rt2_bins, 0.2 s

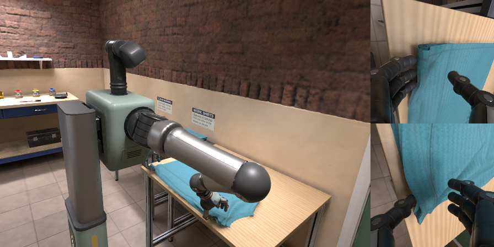R 381 -273 49, 54 2 -84, 84 1 54, 50, tips 0 -35 145, 23 33 147, 0 33 147, -23 33 146. L 375 287 50, 54 1 -84, 84 2 54, 50, tips 0 34 145, 23 -33 147, 0 -33 147, -23 -33 147. Base. Camera -278 -862 737, 58 76 -30, 80 -60 4

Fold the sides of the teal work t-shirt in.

0 127 124 134 128 145 128 139 128 125 128 128 132 128 128 131 128 128 132 128 127 132 134 127 145 128 140 128 131 128 128 125 128 128 125 128 128 125 128 128 128 128
